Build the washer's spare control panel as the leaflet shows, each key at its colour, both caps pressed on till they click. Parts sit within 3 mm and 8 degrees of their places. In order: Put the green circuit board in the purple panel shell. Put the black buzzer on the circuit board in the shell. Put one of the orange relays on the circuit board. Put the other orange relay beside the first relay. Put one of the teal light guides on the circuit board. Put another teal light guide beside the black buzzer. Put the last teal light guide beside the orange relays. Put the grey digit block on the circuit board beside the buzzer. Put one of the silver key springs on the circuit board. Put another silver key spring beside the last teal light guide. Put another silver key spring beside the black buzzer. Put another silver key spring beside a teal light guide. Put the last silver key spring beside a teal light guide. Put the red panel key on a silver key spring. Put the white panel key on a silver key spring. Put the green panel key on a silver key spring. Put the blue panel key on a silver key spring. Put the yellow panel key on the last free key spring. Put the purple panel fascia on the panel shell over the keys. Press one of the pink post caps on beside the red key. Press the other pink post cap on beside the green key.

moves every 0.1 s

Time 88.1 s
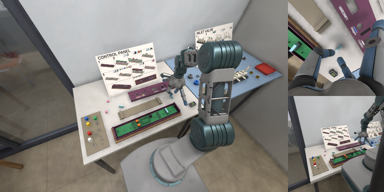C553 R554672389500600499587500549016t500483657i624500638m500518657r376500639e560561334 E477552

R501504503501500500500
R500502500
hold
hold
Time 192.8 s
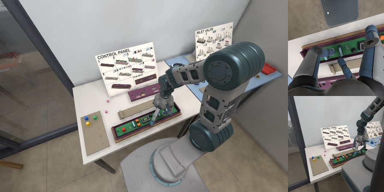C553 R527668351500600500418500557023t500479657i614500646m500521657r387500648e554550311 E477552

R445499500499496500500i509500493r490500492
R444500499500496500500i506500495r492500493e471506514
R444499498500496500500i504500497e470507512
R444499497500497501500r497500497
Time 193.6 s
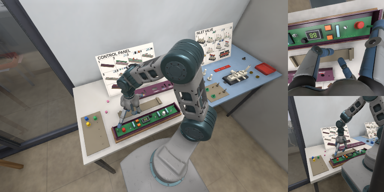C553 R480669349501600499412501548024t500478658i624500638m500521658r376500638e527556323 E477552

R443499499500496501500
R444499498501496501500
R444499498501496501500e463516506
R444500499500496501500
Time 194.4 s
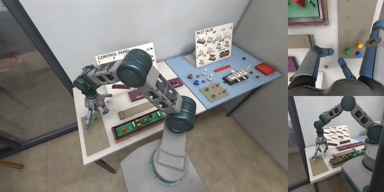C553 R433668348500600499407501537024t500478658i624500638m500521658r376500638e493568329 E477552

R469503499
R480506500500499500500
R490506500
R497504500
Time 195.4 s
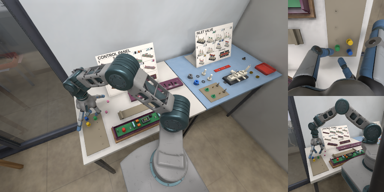C553 R423670348500600500407500536024t500478658i624500638m500521658r376500638e485572330 E477552

hold
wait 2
R499508497t500499500m500501500
R498516494
R498520494
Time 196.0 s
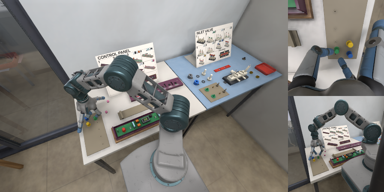C553 R423675346500600500407500536026t500477658i624500638m500522658r376500638e483574330 E477552

R498520497
R500518499
R500513500
R500507500
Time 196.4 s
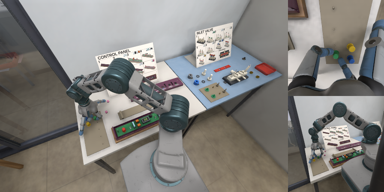C553 R422681346500600500407500536026t500477658i624500638m500522658r376500638e481577330 E477552

hold
R501500500
hold
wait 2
Rt500505500m500495500
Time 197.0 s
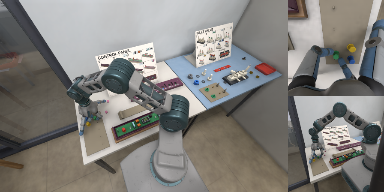C553 R423682346500600500407500536026t500477658i624500638m500522658r376500638e481577330 E477552

hold
Rt500506500m500495500
Rt500506500m500495500
Rt500503500m500494500
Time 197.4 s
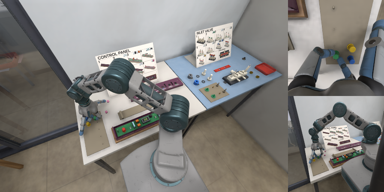C553 R422682346500600500407500536015t500483658i624500638m500518658r376500638e481577330 E477552

Rt500503498m500495497r501500501
Rt500505496i497500502m500490494r504500503
Rt500508495i493500506m500487492r507500506
hold
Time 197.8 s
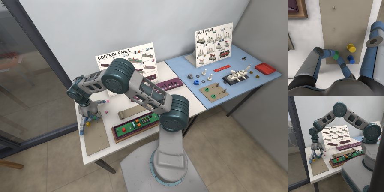C553 R423682346500600500407500536013t500484657i620500642m500516657r381500642e481577330 E477552

Ri493500505m500488494r507500505
Ri493500505r507500505
Ri493500505r507500505
Ri493500505r507500505
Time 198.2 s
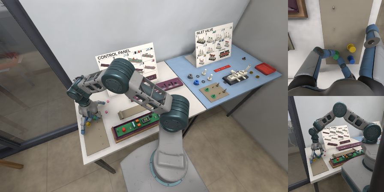C553 R422682346500600500407500536013t500484657i612500648m500516657r389500648e481577330 E477552

R500493500i493500505r507500505e505500499
R501481500i493500504r507500504
R510470501500501500500i493500504r507500504
R522463503500502500500i494500503r508500504
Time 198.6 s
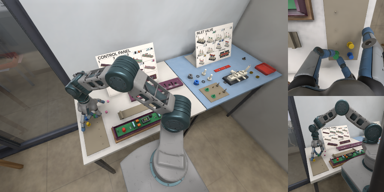C553 R425673346500600500407500537013t500484657i604500653m500516657r397500653e485574329 E477552

R535467505500503500500i494500503r507500504
R547479507500504500500
R554491508500505500500i496500502
R556496508499506499500
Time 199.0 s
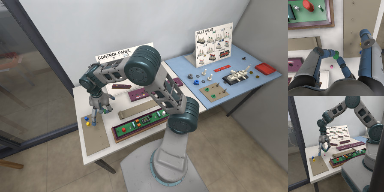C553 R445665349499600500409499542013t500484657i599500655m500516657r402500656e502564327 E477552

R556497507499506499500
R556498507500505499500
R557498508500505499500
R557498508499506500500e541491492
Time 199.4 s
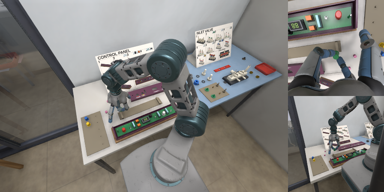C553 R466664352500600500413499549013t500484657i598500656m500516657r403500656e519557325 E477552

R556499508499506500500e540493490
R556498507500505499500
R556498507500505499500
R556499508500506499500
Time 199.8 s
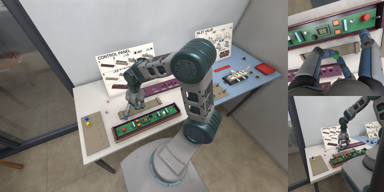C553 R493664356499600500417499556013t500484657i598500656m500516657r403500656e536554320 E477552

R557498509500506499500
R556498508500505499500
R556498508500505500500
R556498508499506500500
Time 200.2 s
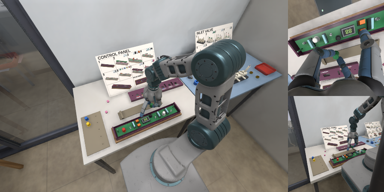C553 R517663359499600500422499563013t500484657i598500656m500516657r403500656e549551315 E477552

R557498508499506499500
R556499508500506499500
R552502505500505499500
R546506502500504499500
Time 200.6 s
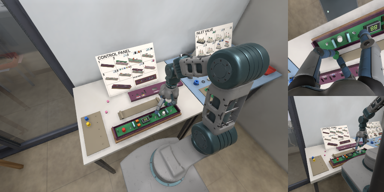C553 R540663362499600499427500569013t500484657i598500656m500516657r403500656e558551311 E477552

R533511498500503499500
R517515495
R506513494501501500500e501504502
R501509496e501504499
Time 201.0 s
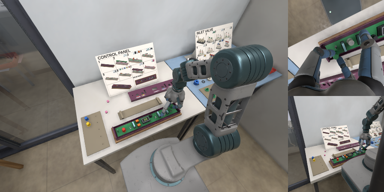C553 R547668360499600500429500570013t500484657i598500656m500516657r403500656e561551311 E477552

R500504498
hold
hold
hold
hold
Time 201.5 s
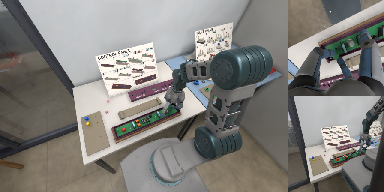C553 R547669360499600500429499570013t500484657i598500656m500516657r403500656e561552311 E477552

hold
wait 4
R500500498
R500501496
R500502495
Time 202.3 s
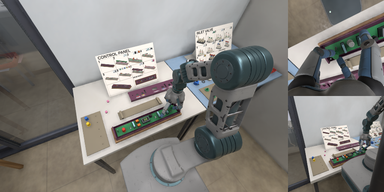C553 R547669359499600500429499570013t500484657i598500656m500516657r403500656e561552311 E477552

R499502495
R499502494
R500502494
R500504496
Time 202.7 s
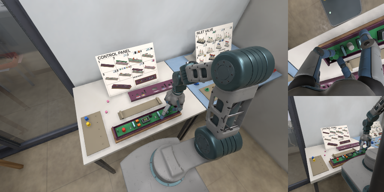C553 R546670357500600500429499570013t500484657i598500656m500516657r403500656e561552310 E477552

R500505499
R500506500
R500506500
R500505500
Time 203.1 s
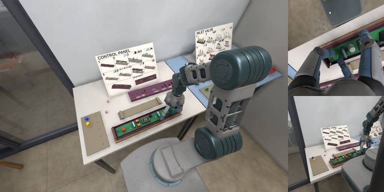C553 R546672356499600500429499570013t500484657i598500656m500516657r403500656e560552311 E477552

R500506500
R500499500
hold
R500497500
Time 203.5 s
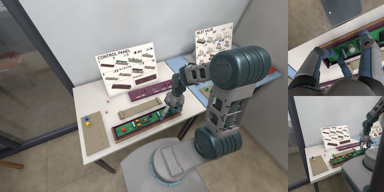C553 R546672356499600500429500570013t500484657i598500656m500516657r403500656e560552311 E477552

hold
hold
hold
R500501500
R500504500
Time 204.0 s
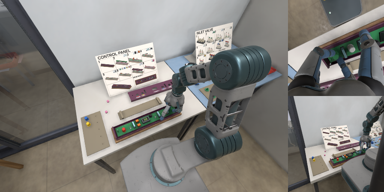C553 R546672356499600500429499570013t500484657i598500656m500516657r403500656e560552312 E477552

R500505500
R500506500
hold
hold
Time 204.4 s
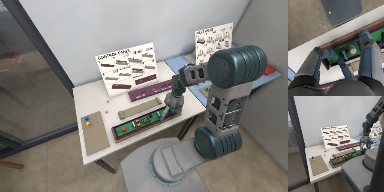C553 R546675356499600500429500570013t500484657i598500656m500516657r403500656e560553313 E477552

R500500500
hold
hold
Rt500505498m500492496
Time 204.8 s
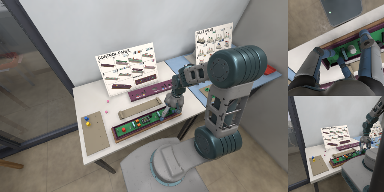C553 R546675356499600500429500570013t500484657i598500656m500516657r403500656e560553313 E477552

R500499500t500501499m500498499
Rt500498500m500502500
Rt500496500m500503500
Rm500503500
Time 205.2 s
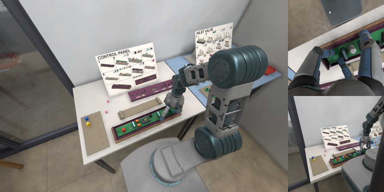C553 R546674356499600500429499570018t500481657i598500656m500518657r403500656e560553313 E477552

hold
Rt500499500i513500493m500502500r487500493
R498492500t500499500i517500490m500502500r482500489
R496482500500501500500i517500489r481500488
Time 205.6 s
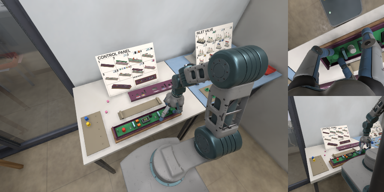C553 R546673356499600500429499570022t500479657i607500651m500521657r393500651e560552312 E477552

R483478498499504500500i514500490r487500490
R466482497499508500500i511500491r490500492
R453490497500510500500t500499500r493500494
R448497496500511500500i504500496
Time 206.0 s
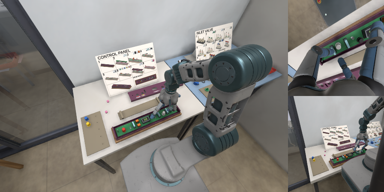C553 R534666355500600500436500577024t500478657i622500640m500522657r378500640e557550309 E477552

R446500495500512500500
R446501495499512500500i502500499
R446501495499511500500
R447501495500511501500
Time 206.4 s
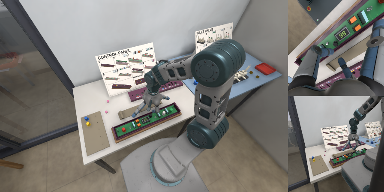C553 R514666354500600500449500586025t500478657i624500638m500522657r376500639e547551315 E477552

R446501495500512501500e472508511
R446501495500512501500
R447501495500511500500
R446501496500511500500
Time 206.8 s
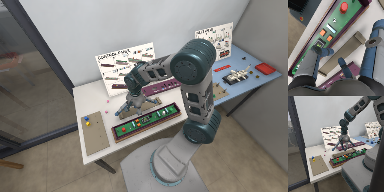C553 R491666351500600500465500594025t500478657i624500638m500522657r376500639e533554320 E477552

R446501496500512501500
R447501495501512501500
R447501495501511501500
R446501495500511501500
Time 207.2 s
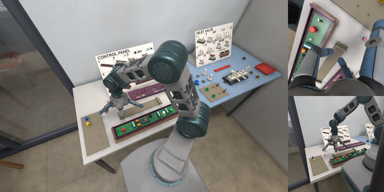C553 R466667349500600500483500599025t500478657i624500638m500522657r376500639e518558324 E477552

R447501496500512501500e465515506
R447501496500512501500e465517505
R447501495500511501500
R446501495500511501500
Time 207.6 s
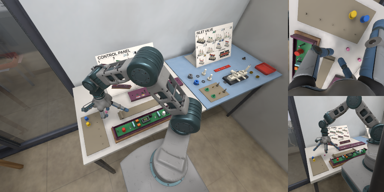C553 R443667347500600500501500600025t500478657i624500638m500522657r376500639e501565327 E477552

R446501495500512500500
R447501495501512500500
R451501496501510501500
R457501496501509501500
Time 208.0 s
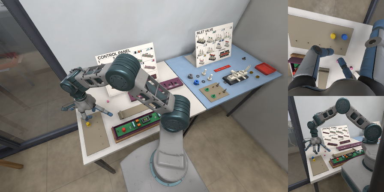C553 R421668345501600500518500598025t500478657i624500638m500522657r376500639e484572328 E477552

R468502497500507501500
R479506498500505501500
R489506500
R496505500
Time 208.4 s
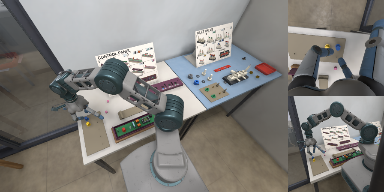C553 R411669344500600500525500597025t500478657i624500638m500522657r376500639e475576328 E477552

hold
R501501500
hold
hold
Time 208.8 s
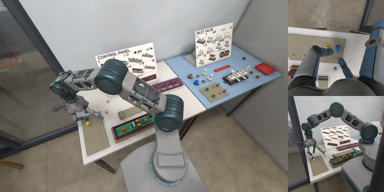C553 R410670344500600500525500597025t500478657i624500638m500522657r376500639e475577328 E477552

hold
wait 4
R496508502
R493516503e491514503
R494521502
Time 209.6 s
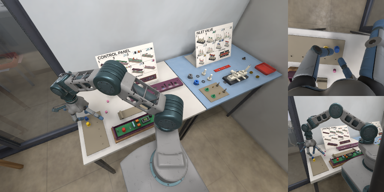C553 R409672345500600500525500597025t500478657i624500638m500522657r376500639e473579329 E477552

R498520500
R500517500
R500513500
R500508500
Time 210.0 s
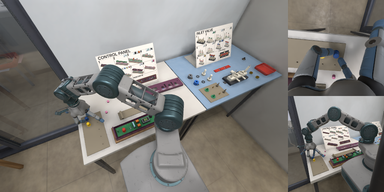C553 R408682345500600500525500597025t500478657i624500638m500522657r376500639e471584329 E477552

hold
hold
hold
Rt500504500m500495500
hold
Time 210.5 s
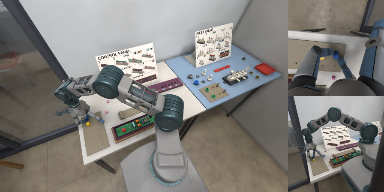C553 R408682345500600500525500597021t500480657i624500638m500520657r376500639e471584330 E477552

Rt500504500m500495500
Rt500504500m500495500
Rt500504500m500495500
Rt500502499i499500501m500496498
Rt500504497i497500503m500491495r502500502
Rt500507495i493500506m500488492r506500506
